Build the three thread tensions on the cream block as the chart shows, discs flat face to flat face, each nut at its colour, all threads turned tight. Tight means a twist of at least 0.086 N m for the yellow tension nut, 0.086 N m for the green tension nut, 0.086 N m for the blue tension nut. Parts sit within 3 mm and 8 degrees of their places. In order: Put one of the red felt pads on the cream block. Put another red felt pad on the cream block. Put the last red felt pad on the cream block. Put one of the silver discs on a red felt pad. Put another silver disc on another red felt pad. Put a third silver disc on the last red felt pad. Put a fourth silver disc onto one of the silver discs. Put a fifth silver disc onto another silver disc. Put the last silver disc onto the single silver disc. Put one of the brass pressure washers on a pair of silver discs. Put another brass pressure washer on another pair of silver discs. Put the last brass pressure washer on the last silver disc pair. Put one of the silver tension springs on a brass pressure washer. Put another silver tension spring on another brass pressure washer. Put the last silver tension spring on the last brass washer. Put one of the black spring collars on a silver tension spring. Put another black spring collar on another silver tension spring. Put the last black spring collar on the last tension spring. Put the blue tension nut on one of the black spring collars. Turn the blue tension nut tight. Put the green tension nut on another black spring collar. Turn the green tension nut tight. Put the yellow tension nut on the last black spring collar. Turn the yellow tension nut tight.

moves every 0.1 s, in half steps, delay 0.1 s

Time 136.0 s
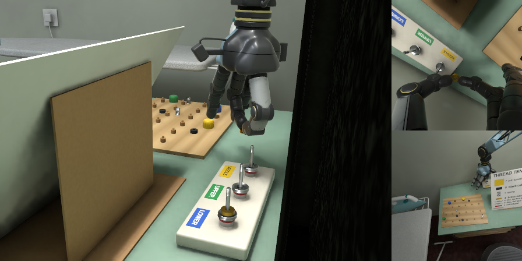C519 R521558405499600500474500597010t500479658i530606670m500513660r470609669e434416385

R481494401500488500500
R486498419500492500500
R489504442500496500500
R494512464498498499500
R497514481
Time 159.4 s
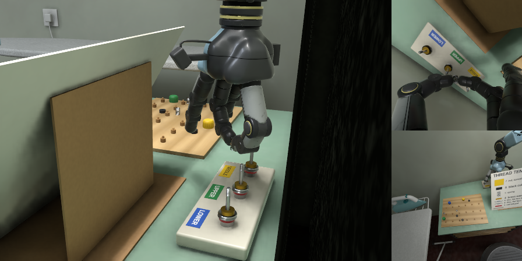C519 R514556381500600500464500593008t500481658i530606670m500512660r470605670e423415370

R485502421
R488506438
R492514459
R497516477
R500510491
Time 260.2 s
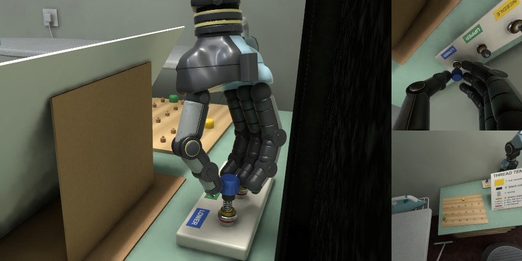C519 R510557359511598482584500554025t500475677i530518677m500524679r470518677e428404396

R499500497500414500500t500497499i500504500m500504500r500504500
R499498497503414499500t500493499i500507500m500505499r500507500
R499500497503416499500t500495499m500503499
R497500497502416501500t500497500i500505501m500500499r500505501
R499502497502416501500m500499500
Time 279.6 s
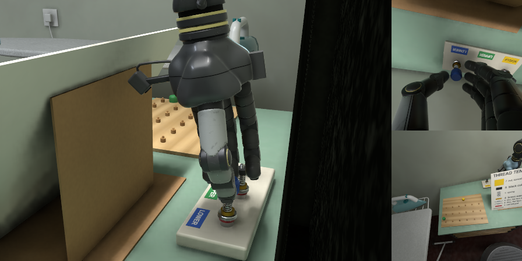C519 R510557360520598497512501599035t500470675i530526677m500528679r470526677e414407368

R502502496502416501500i500501500
R502502496503418499500
R502500496503426499500
R500500500500438500500
R502500501500466500500
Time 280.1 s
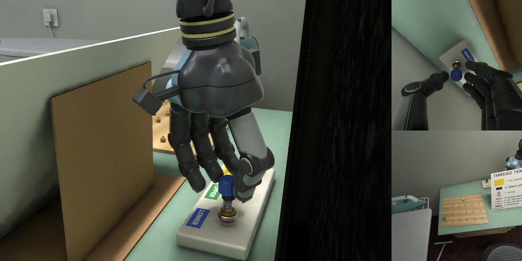C519 R510557359516598512441500581035t500470675i530527678m500528678r470527678e405421346

hold
hold
R499500502500500500500
Rt500501500i500498500m500498500r500498500
R500500500t500505500i500495500m500495500r500495500
R501500498500504500500t500508500
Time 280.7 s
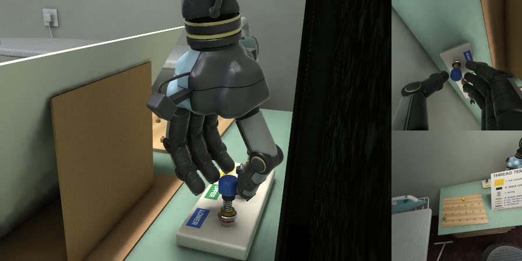C519 R510557359514598514430500571034t500470675i530527678m500528678r470527678e404424343

Rt500504500i500495500m500495500r500495500
R500500500500504500500t500504500i500495500m500495500r500495500
Rt500501500i500500499m500499500r500500499
R499500502500510500500t500503499i500500499m500499499r500500499
R499500502500530500500t500505498i500500499m500498498r500500499
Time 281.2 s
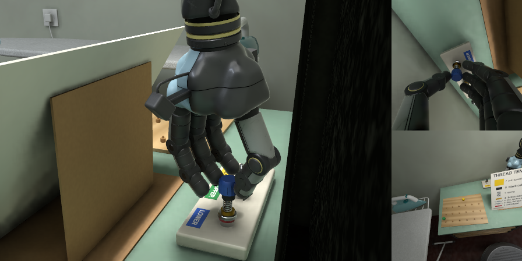C519 R510557359515598514432500573024t500475676i530520678m500523678r470520678e404424343

R499500502500552500500i500499500m500498499r500499500
R498498504500568500500m500497500
R498498504500578500500t500504499i500499500r500499500
R498498504498582499500
R500498504498584499500m500497499
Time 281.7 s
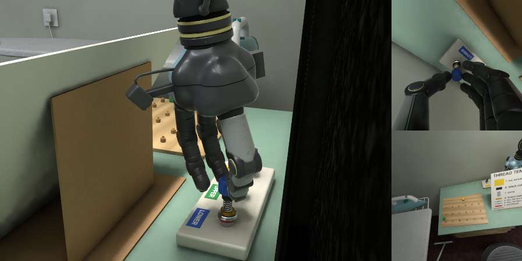C519 R510557359520598506474499596023t500476675i530520677m500523678r470520677e408414354

R500498504498584499500
R500500504500584500500i500499500
R500498504499582502500
R501498503497584501500
R503498503497586501500r500499500
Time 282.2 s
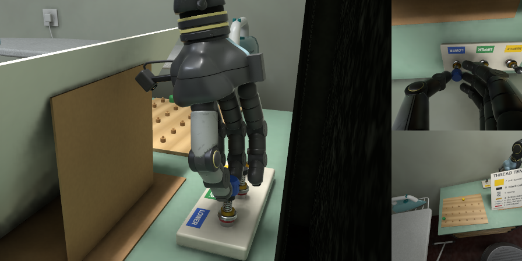C519 R510557359518598491548499588023t500476675i530519677m500523678r470519677e419404378

R503498503497584501500t500504499m500496499
R504500502499576502500
R504498502500560500500
R502498501498532499500
R500500500497510501500
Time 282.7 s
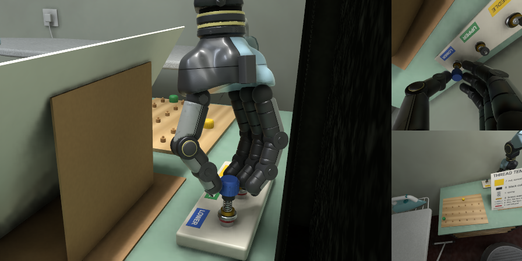C519 R510557359508598482593499536023t500476675i530519677m500523678r470519677e429404396

Rt500505499
hold
Rt500503499m500498499
R501500503500498500500t500500499m500499500
R501500503500488500500t500499500i500501500m500501500r500501500
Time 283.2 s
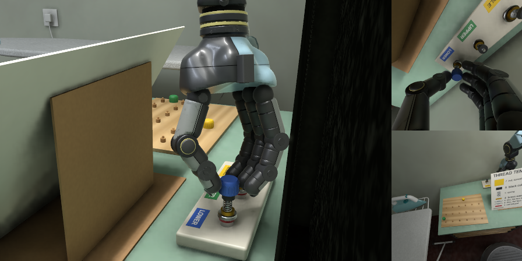C519 R510557359506598480595500532023t500476676i530519677m500523678r470519677e431405398

R499498502500468500500t500499500
R497500501500446500500i500502500m500502500r500502500
R497500497500428500500t500499500i500502500m500502500r500502500
R497500497502416501500t500496500i500504500m500504500r500504500
R497500497503414499500
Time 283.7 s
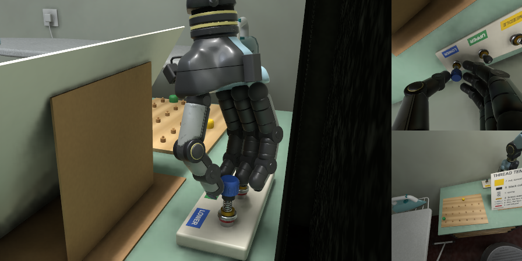C519 R510557360514598485571501570028t500474676i530521677m500525678r470521677e426403391

R498500495503416499500i500503500r500503500
R499500497503416499500t500499500i500503501r500504501
R499500497502416501500i500503501
R500500496500416500500r500503501
R500502496503418499500i500502500
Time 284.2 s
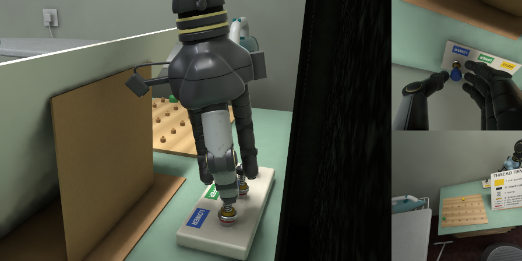C519 R510557360520598499501501600034t500470676i530526678m500528678r470526678e414407367

R500502496503418499500
R500500496503420499500
R503500499502424501500
R501500498502442501500e481552450
R501502498501472498500
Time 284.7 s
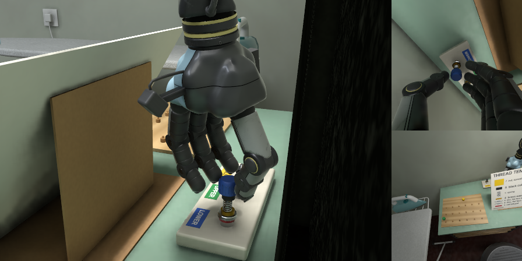C519 R510557359515598513435500576034t500470676i530527678m500528678r470527678e405421346

hold
R500500504500500500500
hold
R500500500
Rt500503500i500497500m500497500r500497500
R500500500500502500500t500505500i500495500m500495500r500495500
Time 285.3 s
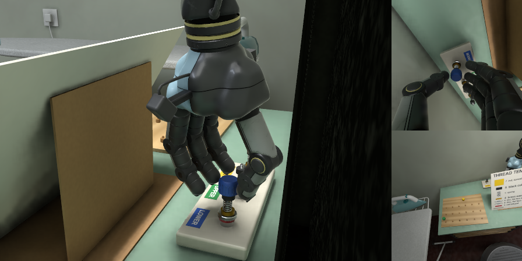C519 R510557359515598515430500571034t500470676i530527678m500528678r470527678e404425342

Rt500505500m500495500r500495500
R500498500500504500500t500505500i500495500m500495500r500495500
Rt500501500i500495500m500495500r500496500
R499500502500504500500t500501500i500501500m500499500r500499500
R499500502500514500500t500504498i500500499m500498498r500499499
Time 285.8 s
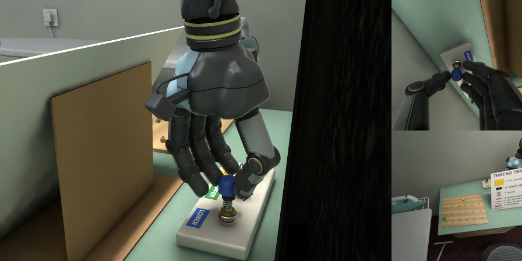C519 R510557359515598514431500573024t500475676i530521678m500523679r470520678e404424343

R499500502500534500500t500506498m500497499r500499499
R499500502500554500500m500497499
R498498504500570500500t500506498i500499500r500499500
R498498504500580500500m500496499
R498498504498584499500
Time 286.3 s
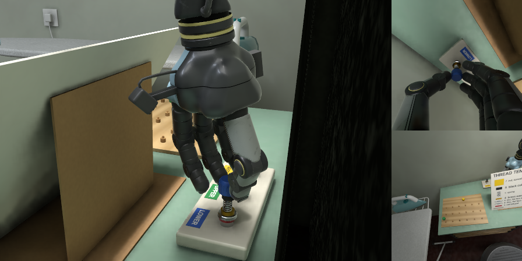C519 R510557359519598509462499593023t500476676i530521677m500522678r470519677e407416351

R500498504498584499500
R500498504499584502500
R500498504499582502500
R500498504497582501500
R502498505498584499500
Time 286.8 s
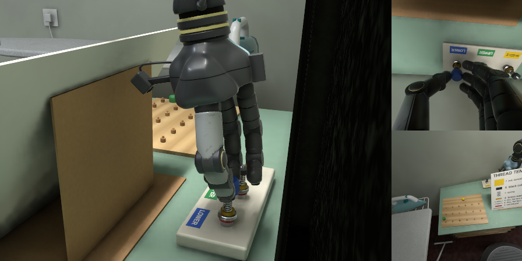C519 R510557359519598494537499593023t500476675i530520677m500522678r470518677e417405374

R503498503498586499500t500505499
R503498503499584502500
R503498503499576502500i500499500
R503500503497556501500m500495499r500499500
R501498503497526501500
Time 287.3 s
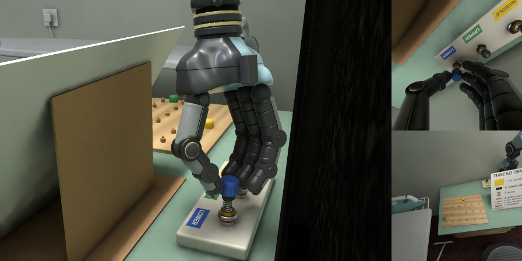C519 R510557359509598482590499543023t500476676i530520677m500522678r470518677e428404394

Rt500506498
hold
Ri500499500
Rt500503499m500497499
R500500500500498500500t500499500i500501500m500501500
